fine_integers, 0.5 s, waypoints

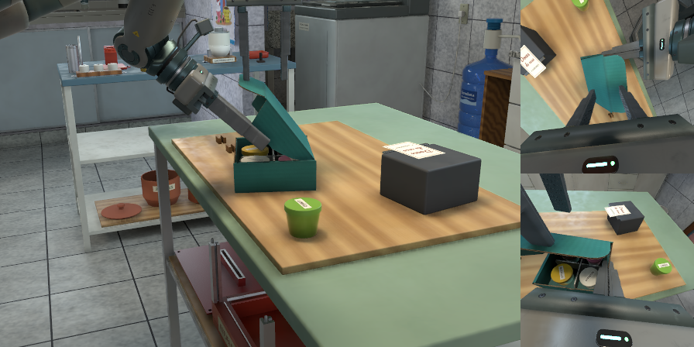R 596 14 106, 73 -14 -67, -18 -98 0, 1. L 623 95 208, 0 0 -100, -98 19 0, 56. Base. Camera 403 -947 377, 18 93 -32, 98 -20 -2
59564,1362,10586,27904,-2567,12364,57,62302,9456,20847,-20017,24188,-6,5615,0,0,0

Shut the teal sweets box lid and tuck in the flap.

59677,1334,10540,27889,-2577,12345,0,62694,9376,16047,-20114,24120,42,5639,32,82,0
